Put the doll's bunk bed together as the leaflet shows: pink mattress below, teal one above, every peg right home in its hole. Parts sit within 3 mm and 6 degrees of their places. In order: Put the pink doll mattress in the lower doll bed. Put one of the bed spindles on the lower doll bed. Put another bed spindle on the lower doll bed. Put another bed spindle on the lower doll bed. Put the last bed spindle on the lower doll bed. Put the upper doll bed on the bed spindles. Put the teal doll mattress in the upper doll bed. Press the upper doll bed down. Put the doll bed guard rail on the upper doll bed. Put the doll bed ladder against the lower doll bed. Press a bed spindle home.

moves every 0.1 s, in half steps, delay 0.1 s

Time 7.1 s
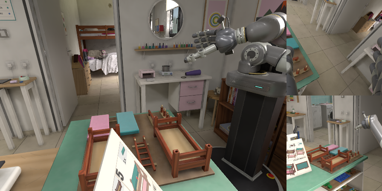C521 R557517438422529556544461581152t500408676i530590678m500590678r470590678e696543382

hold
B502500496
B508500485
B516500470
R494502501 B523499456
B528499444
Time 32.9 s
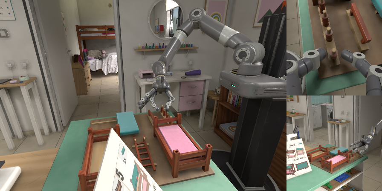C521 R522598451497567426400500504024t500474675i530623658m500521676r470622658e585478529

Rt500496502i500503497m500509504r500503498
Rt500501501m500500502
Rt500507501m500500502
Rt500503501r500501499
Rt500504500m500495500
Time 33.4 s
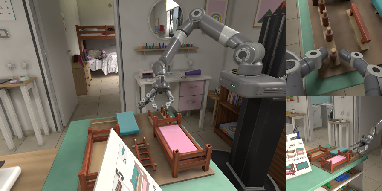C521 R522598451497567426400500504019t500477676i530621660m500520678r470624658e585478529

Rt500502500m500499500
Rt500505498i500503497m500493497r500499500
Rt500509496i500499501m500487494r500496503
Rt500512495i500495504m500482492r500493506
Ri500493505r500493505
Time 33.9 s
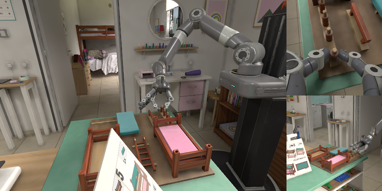C521 R522598451497567426400500504011t500481675i530619662m500516677r470619662e585478529

R500494500i500492506r500494504
R500488500i500492506m500483493r500495504
R500480500i500492505r500492505
R500470500i500495503r500492505
R501460494i500498501r500495503
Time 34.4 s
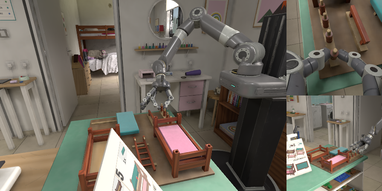C521 R522595451497567426400500504010t500482675i530609670m500515677r470610669e586476528

R505454484i500496502r500496502
R509448466r500496502
R513444449
R517440431i500496502r500496502
R519438420i500496502r500496502
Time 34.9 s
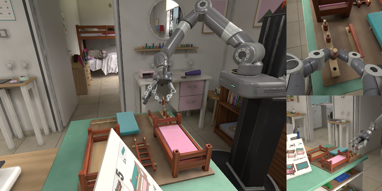C521 R524582444496567426400500505010t500482675i530603673m500515677r470601674e591466522

R521438417
R522444415i500496502r500497501
R524456409
R524470404
R525486403i500498500r500498501
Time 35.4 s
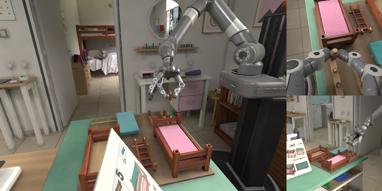C521 R530567421497567426400500504010t500482675i530598675m500515677r470596676e594453510

R526500401
R527504397i500498500
R527504397
R527504397
R527506397
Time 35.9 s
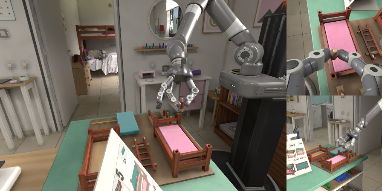C521 R537565393497567426400500504010t500482675i530595676m500515677r470595677e587453500

R527506397
R526506398
R525506400
R522508408
R518514426
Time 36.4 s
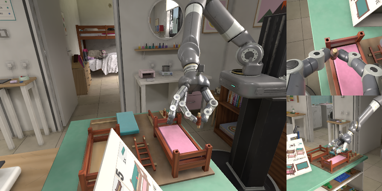C521 R544567364497567426400500504010t500482675i530594676m500515677r470595677e575457485

R513516449
R505516473
R501512491
R501506498
hold
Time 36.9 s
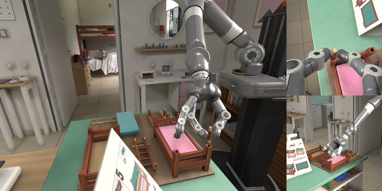C521 R548571352497567426400500504010t500482675i530594676m500515677r470595677e567462477

hold
R500502500501500503500
R501506498501500506500
R503512499
R503516499
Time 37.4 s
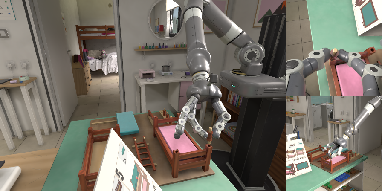C521 R548572352495567426400498504010t500482675i530594676m500515677r470595677e566463478

R500518500
R500516500
R500514500
R500510500
hold
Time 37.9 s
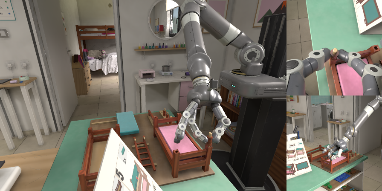C521 R548576351495567426400498504010t500482675i530594676m500515677r470595677e562468479

hold
hold
Rt500505498m500491497
Rt500499500m500499500
Rt500498500m500501500
Rt500497500m500503500
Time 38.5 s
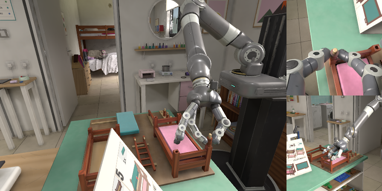C521 R548577351495567426400498504012t500481675i530594676m500516678r470595677e562468479

Rt500497500m500504500
Rt500494500i500509496m500507500r500509496
Ri500516492r500517491
Ri500521488r500518489
Ri500519488r500515490
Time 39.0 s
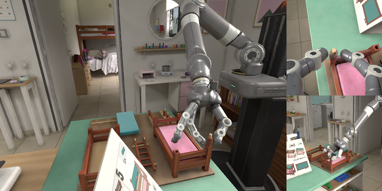C521 R548577351495567426400498504025t500475675i530605671m500523678r470606671e562468479

Ri500514489r500513490
R500494504i500509493r500512491
R501486510i500504496
R500478523502502501500i500505496r500505496
R492472542502506501500i500504496
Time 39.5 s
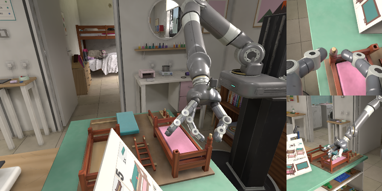C521 R548575353495567426400498505027t500474675i530621660m500524678r470624658e563467480

R482476562500510500500i500504496
R475488581498514499500i500502498
R470498594498516499500
R468506600498518499500
R466510599498518499500
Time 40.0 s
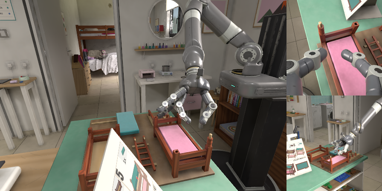C521 R542571374485567427402497517027t500474675i530625656m500524678r470625657e573462495

R464510600499518497500
R465512601499518497500
R468512600500518500500
R471518600500518500500
R475526597501518498500
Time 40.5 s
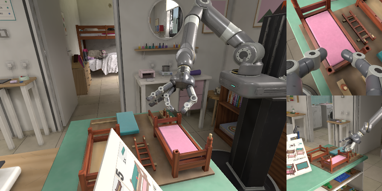C521 R533574399475567430405498532027t500474675i530625656m500524678r470625657e585465516

R479534595501518498500
R484542594499516497500
R487546593498514499500
R489546590500514500500
R490546576501514498500
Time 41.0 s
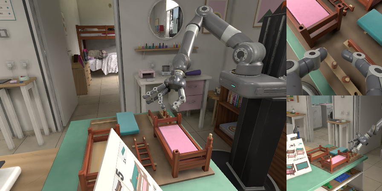C521 R527585428464566434412500548027t500474675i530625656m500524678r470625657e595474533

R493546557501510498500
R494542536502506501500
R497534517
R499526506501502498500
R500516500
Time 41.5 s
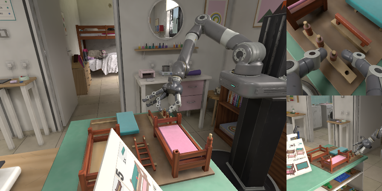C521 R525596440460566437416500554027t500474675i530625656m500524678r470625657e599485542

R500508500
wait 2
R501500498
hold
Rt500507500m500492500
Rt500500501i500499501m500498500
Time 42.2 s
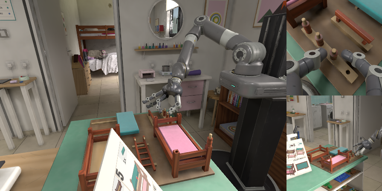C521 R525598440460567437416500554027t500474675i530625656m500524678r470625657e598487543

Rt500504499i500496503m500492498r500498502
Rt500504500i500499500m500495500r500500499
Rt500504500i500501499m500496500
Rm500498501r500501499
Rt500499500m500500501
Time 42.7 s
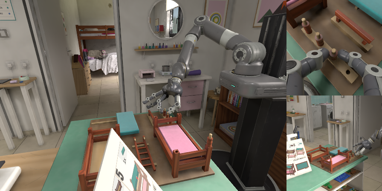C521 R525598440460567437416500554014t500479675i530623658m500516678r470622660e598487543

Rt500503499i500497503m500493498r500503498
Rt500508497i500493506m500486494r500498501
Rt500511496i500493506m500482492r500493506
R500498500t500511496i500492506m500484493r500492506
R500492500t500512496i500492506m500484493r500492506
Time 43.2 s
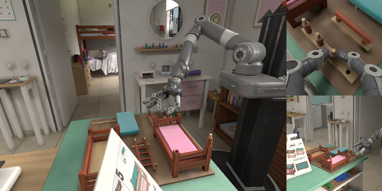C521 R525598440460567437416500554010t500480675i530620661m500514677r470620661e598487543

R500484500i500492506r500491506
R500474500t500511496i500492505
R500466496i500492505r500501500
R499460490i500492505
R495458474i500492505
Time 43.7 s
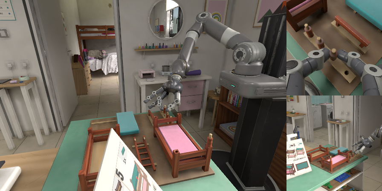C521 R525592439460567437416500554010t500481675i530608669m500514677r470604673e600481540

R490456451i500492505r500501499
R488456432i500493504r500498501
R486458416r500496502
R487462404r500496502
R490466399r500496502e446494454
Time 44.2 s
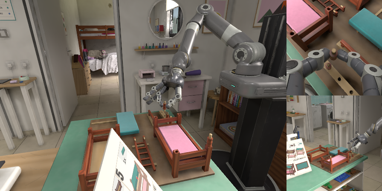C521 R523580425460567437416501554010t500481675i530598675m500514677r470606671e594471530

R495472398r500495502
R498480397
R499484396r500495502
R500486394r500495502
R503486393
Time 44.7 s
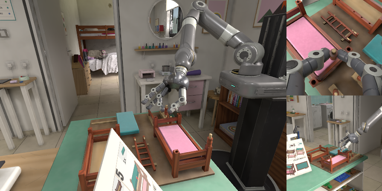C521 R521574396460567437416501554010t500481675i530597676m500514677r470599674e578470515

R503488393e442510426
R502488395e449510423
R502486395e457504414
R502488398e465502412
R502490402e470506415
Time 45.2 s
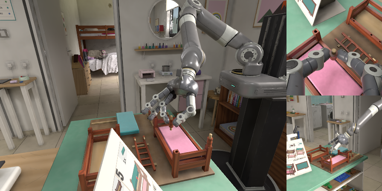C521 R522570367460567437416501554010t500481675i530597676m500514677r470595676e564471492

R501496416e476510426
R501504437e480514445
R501508461e483518466
R500508481499500502500
R498506496
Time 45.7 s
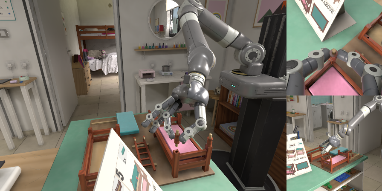C521 R522570346460567437416501554010t500481675i530597676m500514677r470595676e558473474

R500504500
hold
R502500501
hold
hold
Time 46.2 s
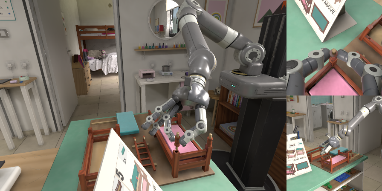C521 R522571346460567437416500554010t500481675i530597676m500514677r470595676e557475474

R500504500
R500508500
R500512500
R500514500
R500516500
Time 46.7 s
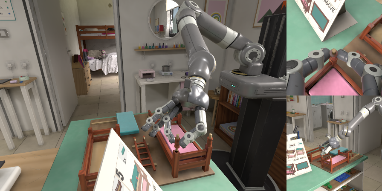C521 R522573346460567437416500554010t500481675i530597676m500514677r470595676e556477474

R500516500
R500514500
R500508500
R500504500
hold
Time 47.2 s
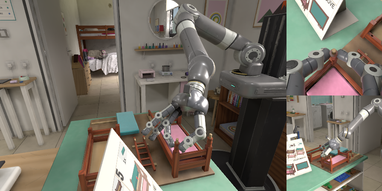C521 R522577345460567437416500554010t500481675i530597676m500514677r470595676e553480474

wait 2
Rt500506498m500492497
Rt500499500m500499500
Rt500498500m500501500
Rt500497500m500502500
Rt500496500m500503500
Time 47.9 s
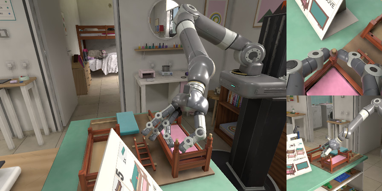C521 R522577345460567437416500554013t500480675i530597676m500516678r470595676e553480474

Rt500494500i500508496m500507500r500508496
Ri500516491m500507500r500516491
Rt500497500i500520487r500517491
Ri500516488r500516490
Ri500510492r500513491
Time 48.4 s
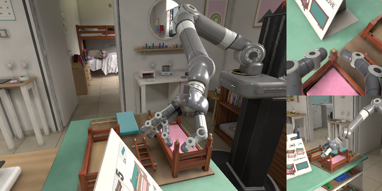C521 R522577345460567437416500554025t500474675i530608670m500522678r470605671e553480474

R502496504i500508493m500501500r500512491
R505488508i500508493
R506478520i500508493r500505496
R507474538i500507494e522470533
R511482558i500503497e526476554
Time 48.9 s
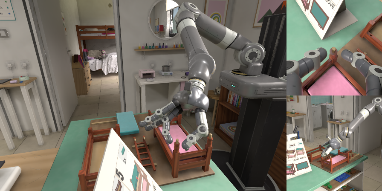C521 R523574348460567437416500554027t500474675i530619662m500524678r470624658e555477476

R508492578i500503497e527484571
R507504591e528494583
R507512599e531504590
R505520605e536508593
R504518604e542508592
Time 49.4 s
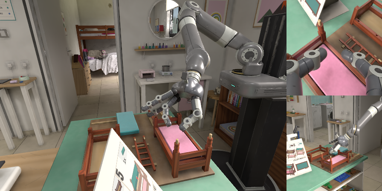C521 R525573369459567437416500554027t500474675i530624657m500524678r470625657e563474496

R505516602e549504587
R507512603e561496580
R505508605e570490572
R504504604e577484565
R504510599e574488555
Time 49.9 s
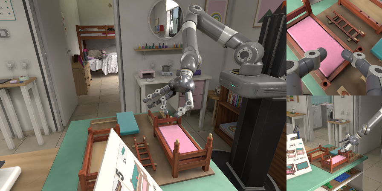C521 R527577398459566437416500554027t500474675i530624657m500524678r470625657e578475520

R505522595e563500551
R504538585e546520550
R503552575e530538547
R502558558e514548542
R501558540e502552534
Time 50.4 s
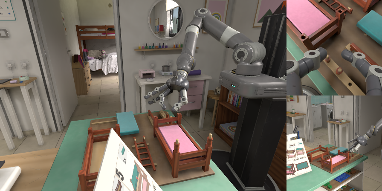C521 R528584423460566437416500554027t500474675i530624657m500524678r470625657e594478535

R501550524e495546523
R501538510e492536514
R501526503e491524506
R500516500e492514502
R500508500e496506500
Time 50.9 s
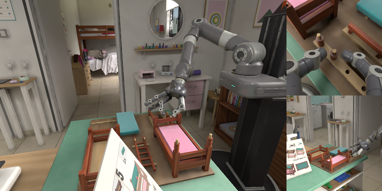C521 R528597429460566437416500554027t500474675i530624657m500524678r470625657e593490542

Re498502499
hold
hold
hold
Rt500507500m500492500
Rt500500501m500499500
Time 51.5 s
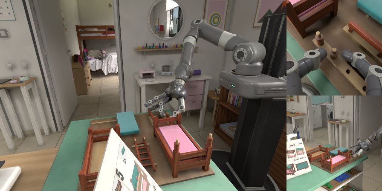C521 R528598429460567437416500554027t500474675i530624657m500524678r470625657e592491542

Rt500504499i500497502m500493498r500498501
Rt500504500i500501500m500496500r500500499
Rr500501499
hold
Rt500504501m500496501
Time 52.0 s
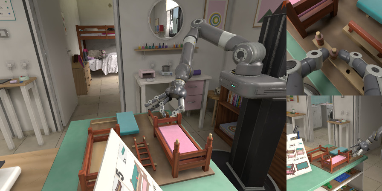C521 R528598429460567437416500554015t500479675i530624657m500517678r470624657e592491542

Rt500504500
Rt500502499i500499501m500495498r500498502
Rt500506497i500494505m500488494r500494505
Rt500510495i500493506m500482491r500493506
Rt500511495i500493506r500493506
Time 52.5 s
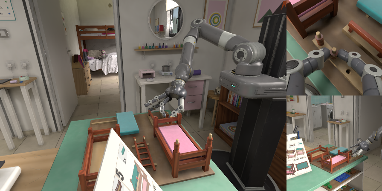C521 R528598429460567437416500554011t500481676i530624658m500515678r470624658e592491542

R500498500t500512496i500492506m500483493r500492506
R500494500i500492506r500492506
R500486500i500492506r500492506
R500476500i500492505r500492505
R501468498i500492505r500492505
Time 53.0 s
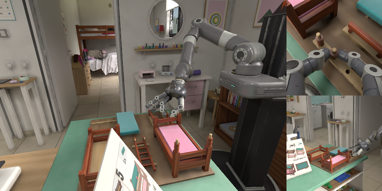C521 R528596429460567437416500554010t500482675i530612667m500515678r470612667e593489541

R503460495500498500500i500492505m500482492
R505454484500496500500i500492505r500494504
R511448471500492500500
R516442456500488500500
R522438443500484500500r500499500
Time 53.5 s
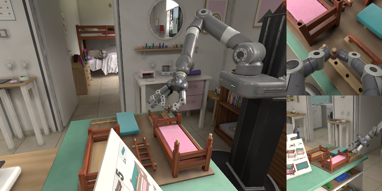C521 R529585426462567436414500551010t500482675i530601674m500515678r470603673e596476535

R524444435500482500500r500502499
R524454435498484499500
R520466444498486499500r500499500
R516482458499488502500r500501499
R510494473499492502500
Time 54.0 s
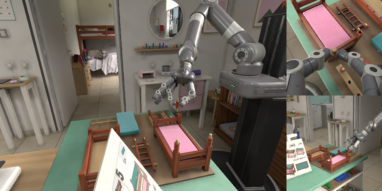C521 R535572410471567432408500540010t500482675i530599675m500515678r470603673e596460520

R503502488r500498501
R502506497
hold
hold
hold
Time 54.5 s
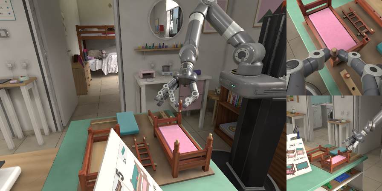C521 R537571405474567431406500535010t500482675i530599675m500515678r470600674e593461519

hold
R498502499
R498506499
R497510501
R497512501
R500514500
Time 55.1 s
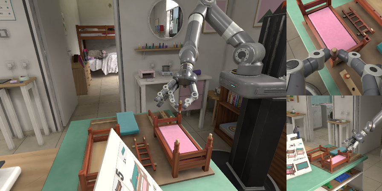C521 R537572405474567430406500535010t500482675i530599675m500515678r470600675e592463520

R500516500
R500516500
R500514500
R500510500
R500506500
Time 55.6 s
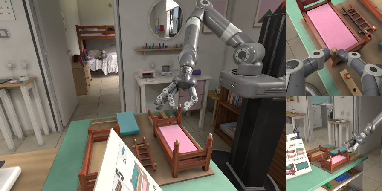C521 R537576405474567430406500535010t500482675i530599675m500515678r470600675e589467522

R500504500
hold
hold
R500500500
hold
hold
hold
R500500500
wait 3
